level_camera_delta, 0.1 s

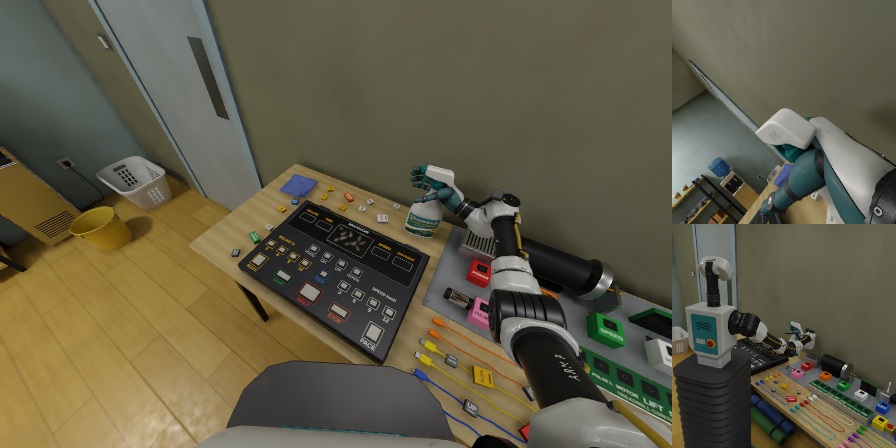R 245 441 555, -99 -3 11, 11 -21 97, 96, tips 13 -12 123, 22 101 123, 3 100 123, -17 91 119, -39 88 108. Base. Camera 649, 0 75 67, 100 0 0

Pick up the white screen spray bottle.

R499500500500500500494t506498500i499493502m500488502r502484498l504487502 B500500500
